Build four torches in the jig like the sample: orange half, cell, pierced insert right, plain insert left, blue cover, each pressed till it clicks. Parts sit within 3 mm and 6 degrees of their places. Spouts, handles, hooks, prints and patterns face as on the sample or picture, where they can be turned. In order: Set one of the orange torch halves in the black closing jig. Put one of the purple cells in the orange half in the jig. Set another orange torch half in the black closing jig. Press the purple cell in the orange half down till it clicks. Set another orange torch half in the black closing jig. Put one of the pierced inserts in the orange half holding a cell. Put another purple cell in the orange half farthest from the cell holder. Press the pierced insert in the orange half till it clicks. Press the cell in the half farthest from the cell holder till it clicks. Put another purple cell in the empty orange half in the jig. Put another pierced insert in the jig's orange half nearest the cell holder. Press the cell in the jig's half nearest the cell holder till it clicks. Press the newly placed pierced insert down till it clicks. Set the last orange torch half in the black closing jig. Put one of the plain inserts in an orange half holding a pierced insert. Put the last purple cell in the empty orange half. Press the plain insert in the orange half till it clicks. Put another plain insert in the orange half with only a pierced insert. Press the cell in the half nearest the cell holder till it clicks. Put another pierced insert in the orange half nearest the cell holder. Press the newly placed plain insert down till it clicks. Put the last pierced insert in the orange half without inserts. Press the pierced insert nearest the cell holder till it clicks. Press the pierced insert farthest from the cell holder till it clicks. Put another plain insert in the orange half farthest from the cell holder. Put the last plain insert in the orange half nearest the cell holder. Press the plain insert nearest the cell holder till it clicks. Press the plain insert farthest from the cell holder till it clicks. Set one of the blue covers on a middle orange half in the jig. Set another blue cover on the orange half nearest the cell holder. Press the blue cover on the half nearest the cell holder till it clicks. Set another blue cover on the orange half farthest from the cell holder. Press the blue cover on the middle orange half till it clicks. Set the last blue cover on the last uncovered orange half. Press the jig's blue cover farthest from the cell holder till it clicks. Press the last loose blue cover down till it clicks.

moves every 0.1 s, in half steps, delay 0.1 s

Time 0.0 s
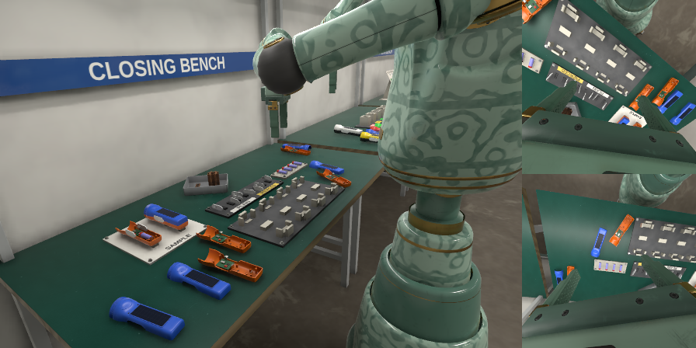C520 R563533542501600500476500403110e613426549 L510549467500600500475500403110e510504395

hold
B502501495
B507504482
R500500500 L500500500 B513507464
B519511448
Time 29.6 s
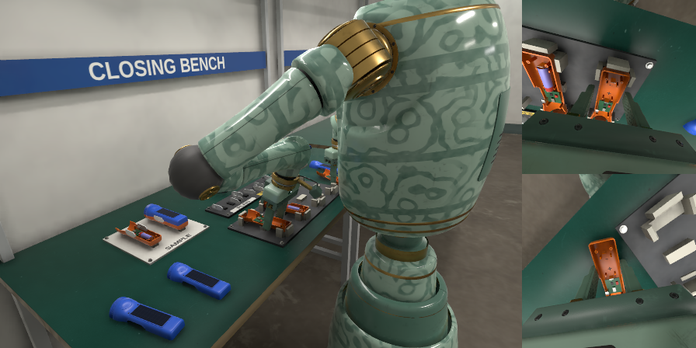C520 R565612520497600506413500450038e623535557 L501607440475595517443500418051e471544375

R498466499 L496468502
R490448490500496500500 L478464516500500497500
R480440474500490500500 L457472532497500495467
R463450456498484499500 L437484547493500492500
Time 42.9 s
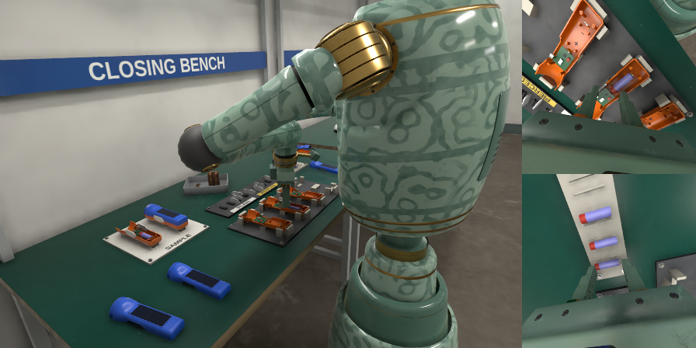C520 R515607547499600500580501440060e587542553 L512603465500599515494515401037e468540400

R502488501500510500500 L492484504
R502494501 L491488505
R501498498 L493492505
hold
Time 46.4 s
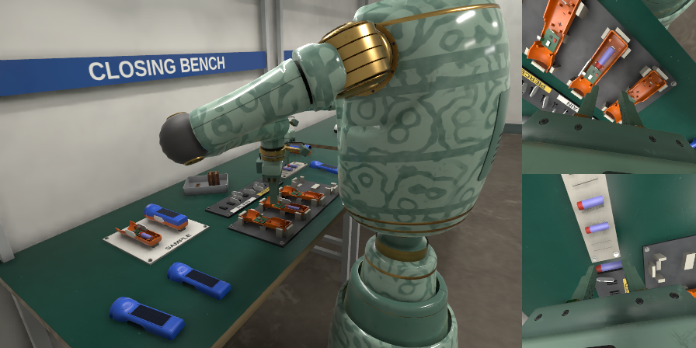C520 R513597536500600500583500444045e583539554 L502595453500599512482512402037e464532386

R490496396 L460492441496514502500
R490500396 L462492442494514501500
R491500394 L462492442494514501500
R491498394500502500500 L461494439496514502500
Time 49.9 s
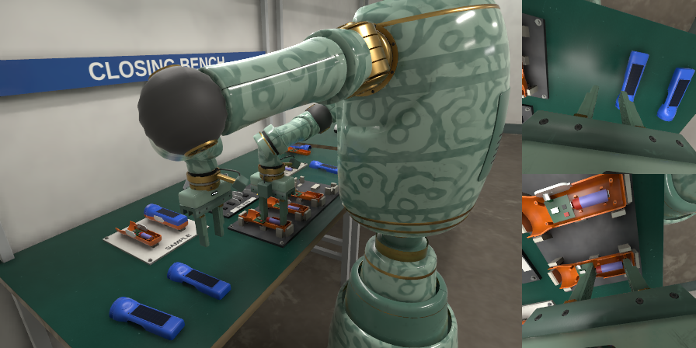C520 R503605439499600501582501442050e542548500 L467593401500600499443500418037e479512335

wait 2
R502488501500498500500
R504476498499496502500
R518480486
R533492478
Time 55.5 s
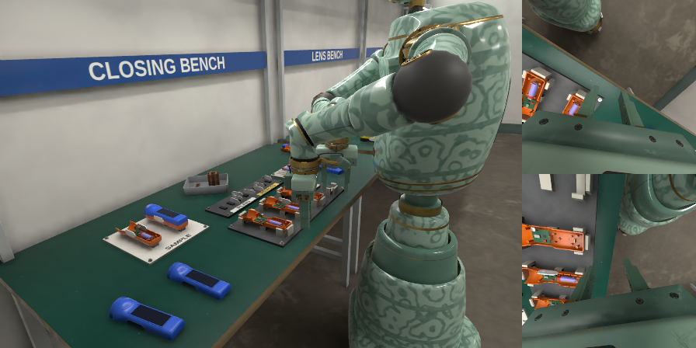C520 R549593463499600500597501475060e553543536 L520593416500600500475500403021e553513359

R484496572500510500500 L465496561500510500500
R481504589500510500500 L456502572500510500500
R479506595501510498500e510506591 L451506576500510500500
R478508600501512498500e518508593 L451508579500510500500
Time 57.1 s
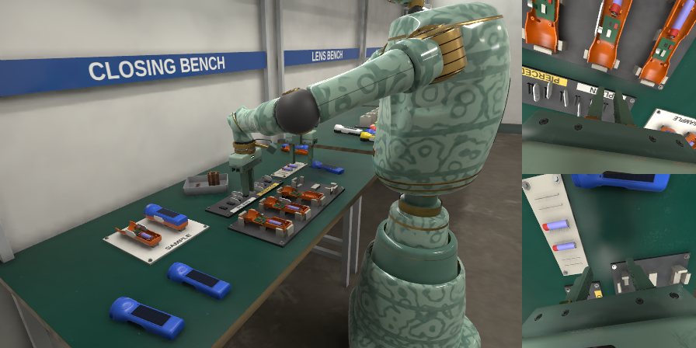C520 R532599540500600499585500447060e578540599 L482598478501600499448500415018e517528420

R479510598501510498500 L460518560502508501500
R482514588502510501500 L474520540500506503500
R485518574502510501500 L488520519500504503500
R489518547 L495512503
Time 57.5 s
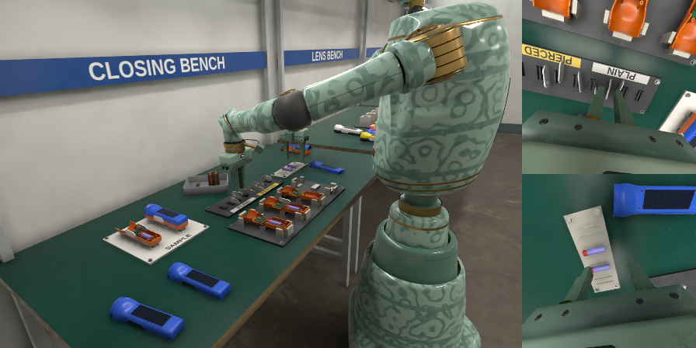C520 R528602560500600500581500442060e585538605 L475602490501600499443500418018e518530434

R496518522500504500500 L498506499
R501512506
hold
hold
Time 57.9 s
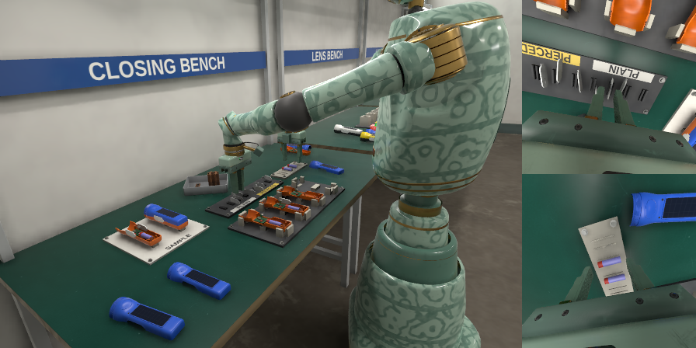C520 R527605564500600500579499439060e586539605 L474603490500600500443500418018e518531434

hold
R500500500
hold
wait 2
R500506497502494501500 L500500497500500500495
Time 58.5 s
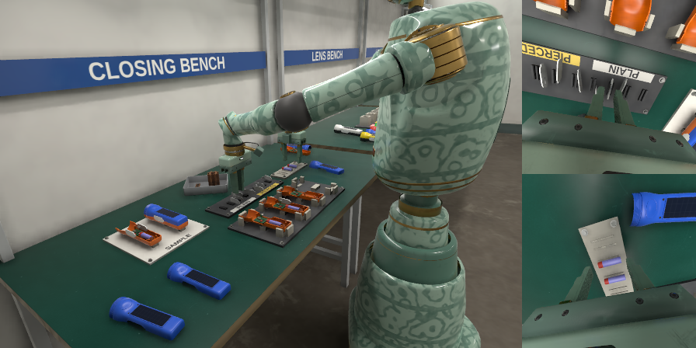C520 R527605564500600500580500439060e586539605 L474603490500600500443500418018e518531434

R500514497502490501500 L501504496500502500500
R501518498500492500500 L501508496
R500518500 L501512496
R500512500 L500516497502500501500
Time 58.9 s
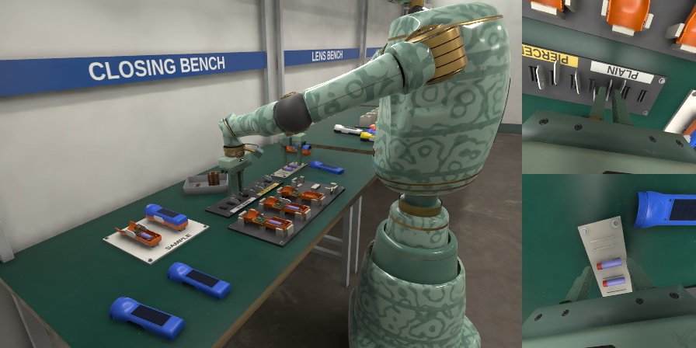C520 R527609564500600500582500443060e586540604 L474605489500600500442500418013e518532434

R501506498 L501520498
R501502498 L503516500
L502508501
hold
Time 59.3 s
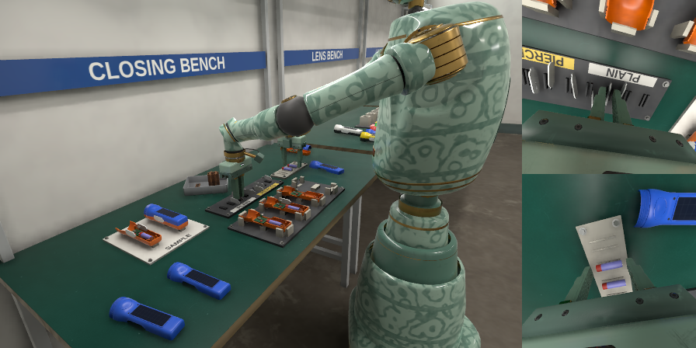C520 R527610564500600500582500443060e586541604 L474608489500600500442500418013e519533435

L500500500
hold
R502498501500500500476
hold
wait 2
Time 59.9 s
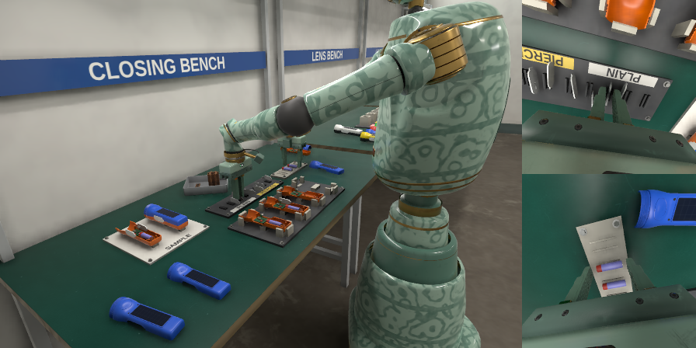C520 R527609564500600500582500443060e586541604 L474608489500600500442500418013e519533435

hold
hold
hold
hold
L500498500500500500487
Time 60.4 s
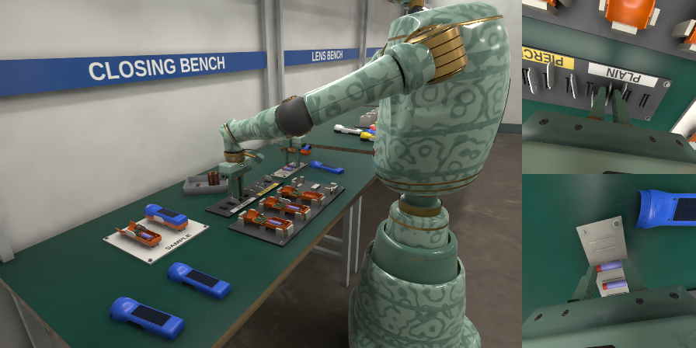C520 R527609564500600500582500443045e586541604 L474608489500600500442500418013e519533435

hold
hold
hold
hold
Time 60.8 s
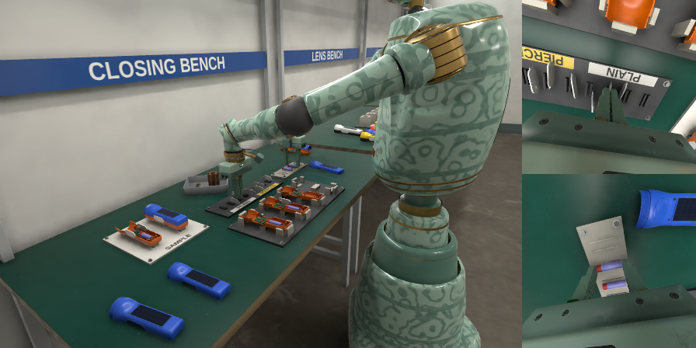C520 R527609564500600500582500443045e586541604 L474608489500600500442500418001e519533435

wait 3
R500484500
R501468496
R502452478
R505448455
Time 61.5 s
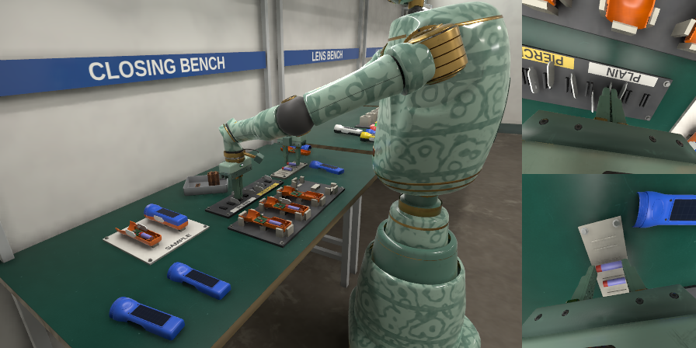C520 R527605564500600500582500443045e585539605 L474608489500600500442500418001e519533435

R505460425
R508478402e456512463
R510490391
R510496386
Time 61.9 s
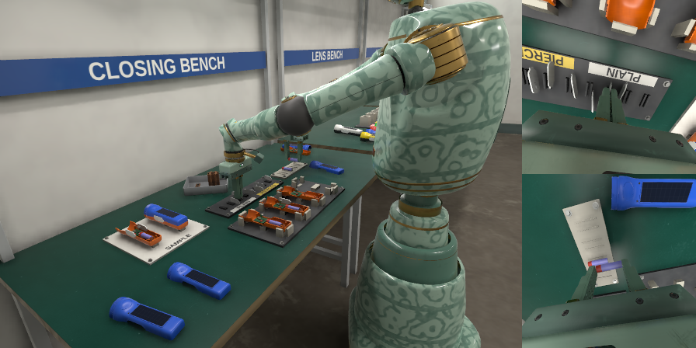C520 R528598547500600500582500443045e576540598 L474608489500600500442500418001e519533435

R509498388
R509498388
R509498388
R509498388
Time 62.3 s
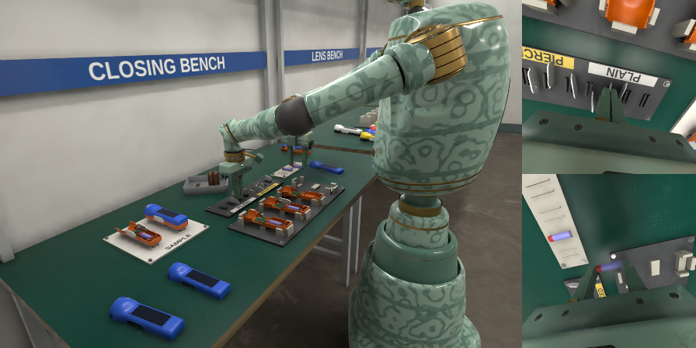C520 R529598524500600500582500443045e565542584 L474608489500600500442500418001e519533435

R509498388e458512414
R509498388e464510410
R509498388e467508406
R510498391500502500500e473504405
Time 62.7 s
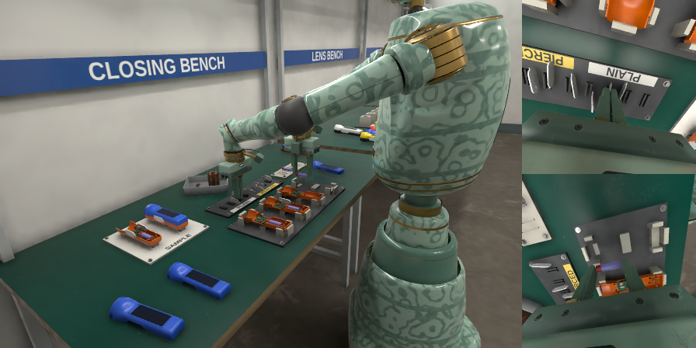C520 R531598501500600500582500443045e556543565 L474608489500600500442500418001e519533435

R508502402
R507508419
R505516451
R503518477
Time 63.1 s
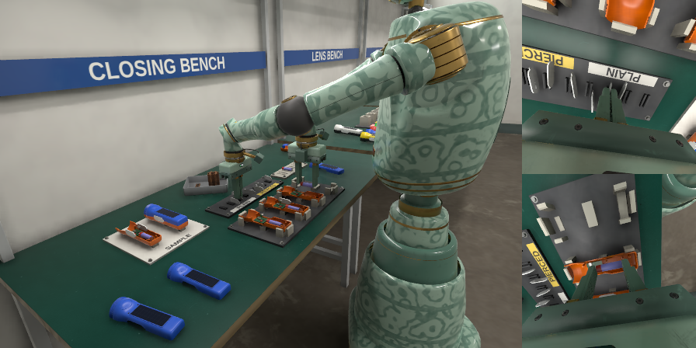C520 R532599482500600501582500443045e554544550 L474608489500600500442500418001e519533435

R502512494
hold
hold
hold
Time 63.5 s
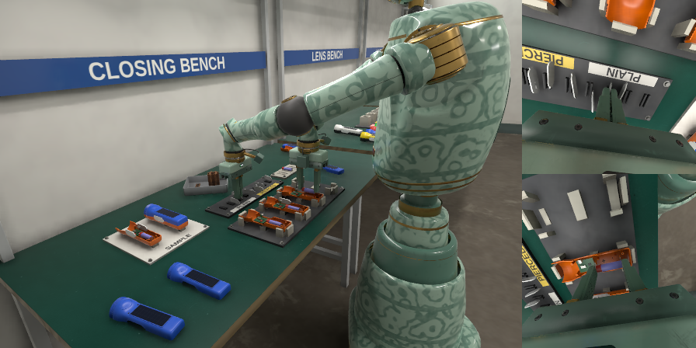C520 R532601480500600500582500443045e554545549 L474608489500600500442500418001e519533435

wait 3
R500508503
R501516506499498502500
R501518506
R502512501
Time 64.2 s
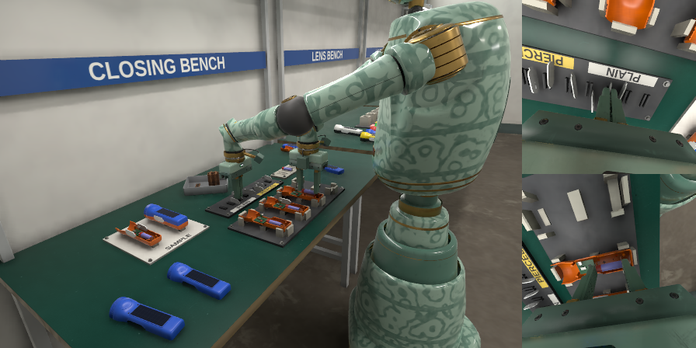C520 R532604481499600500582500443045e555547550 L474608489500600500442500418001e519533435

R500508500
R501504498500500500510
R500504500502500501505
hold
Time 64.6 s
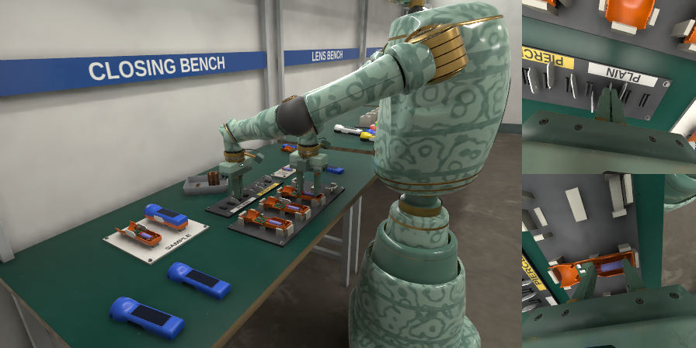C520 R532605481499600500582500443053e556548550 L474608489500600500442500418001e519533435

hold
hold
hold
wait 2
R502484501498500499500
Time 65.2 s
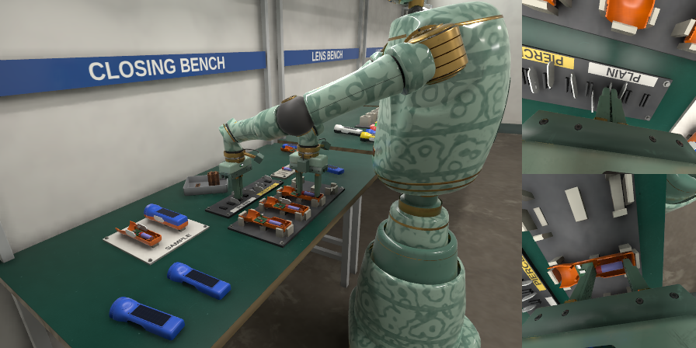C520 R532605481499600500582501443050e556548550 L474608489500600500442500418001e519533435

R504474498498498499500
R519478489
R533492478
R534504479
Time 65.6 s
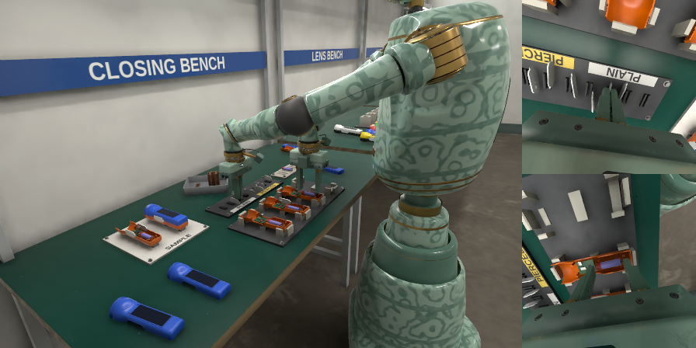C520 R535602480499600499583500444050e555546549 L474608489500600500442500418001e519533435

R525510484
R513518493
R505526497
R501530498
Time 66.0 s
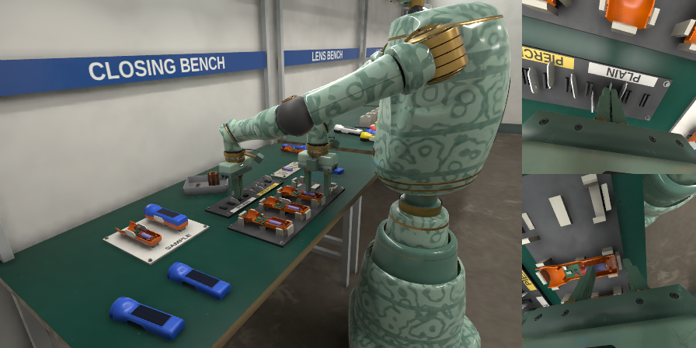C520 R539604477499600500583501444050e556548547 L474608489500600500442500418001e519533435

R501534498
R502520501
R500500500500500500500
hold
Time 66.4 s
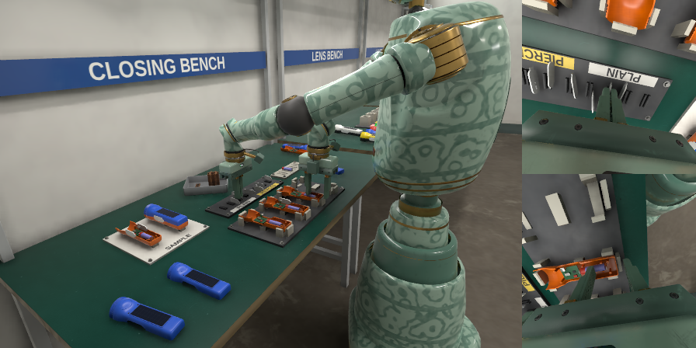C520 R539605477498600500583502444050e556548547 L474608489500600500442500418001e519533435

hold
hold
hold
R500498500498500499500
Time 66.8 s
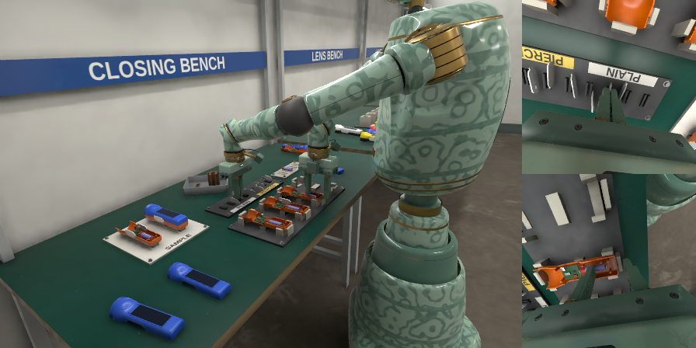C520 R539605477498600500583502444050e556548547 L474608489500600500442500418001e519533435

R502494501498500496500
R502492501
R502490501498502499500
R502494501498502499500
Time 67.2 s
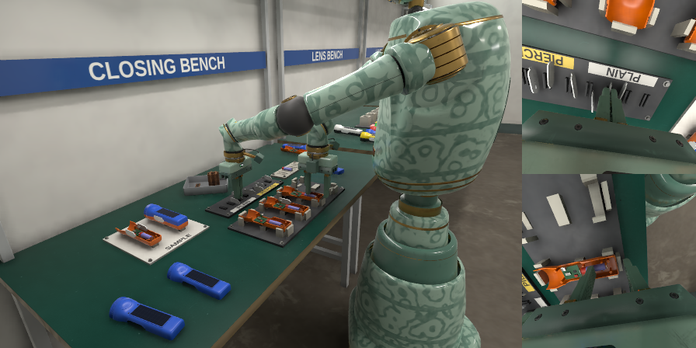C520 R539604477499600500583500444050e555548548 L474608489500600500442500418001e519533435

hold
hold
hold
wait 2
R502484504 L500484500
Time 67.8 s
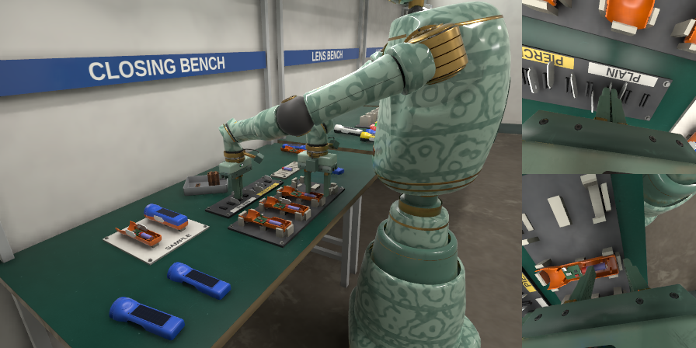C520 R539604477500600499582499443050e555547548 L474608489500600500442500418001e519533435

R506472512500502500500 L504468501
R514468534500512500500 L523452500
R527474559500526500500 L546450500
R537480582501546498500 L567462502
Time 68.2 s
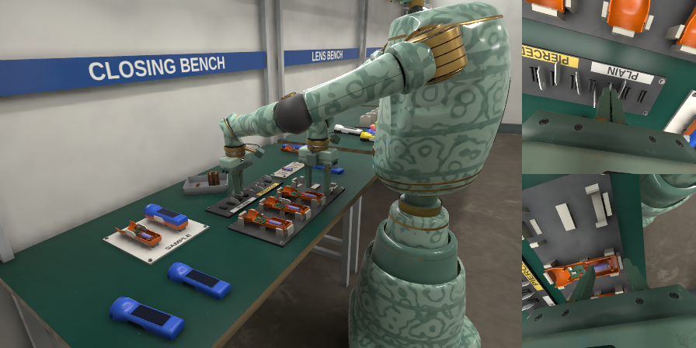C520 R541599482500600499579499439050e554544556 L477601489499600500442500418001e517530429

R542484599501560498500e519486599 L584478503
R544486606501566498500e527484605 L594490503
R547486605501568498500e535482604 L596494504
R549486607501568498500e544478603 L596498504
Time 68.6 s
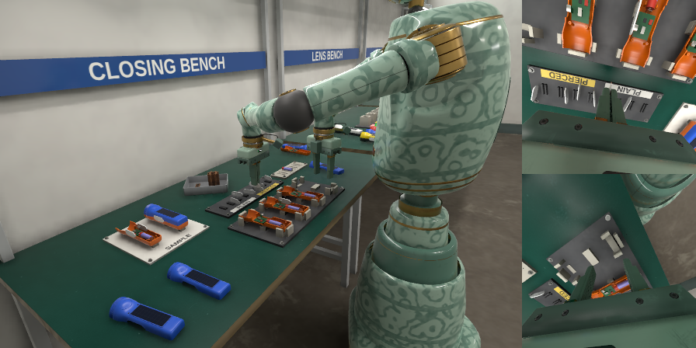C520 R549595502499600499548499412050e560541577 L494597489499600501442500418001e517529421

R547486605501568498500e554474603 L594498503
R546488607502568497500e563472601 L596498504
R546488607502568497500e576472598 L593498504
R546488607501568498500 L587504502
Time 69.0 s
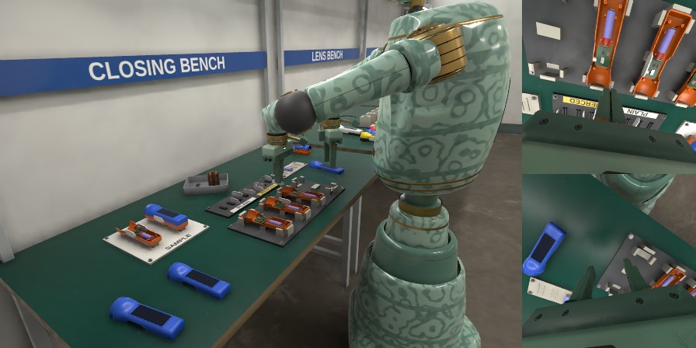C520 R559592523500600499501499400050e573536598 L513596490499600501442500418001e517529419

R545488604501568498500 L577508502
R541494593501562498500 L554514502
R532502576501554498500 L527516501
R520510549503540500500 L510512500
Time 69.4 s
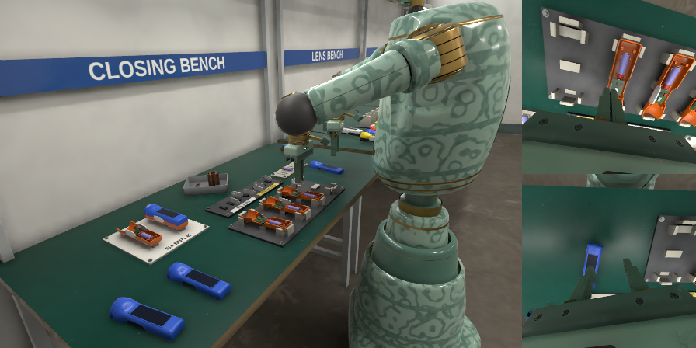C520 R568591543500600499457499410050e593529613 L527599491499600500442500418001e518531420

R511514524503524500500
R505512507500510500500
R502506501500504500500
L500500500
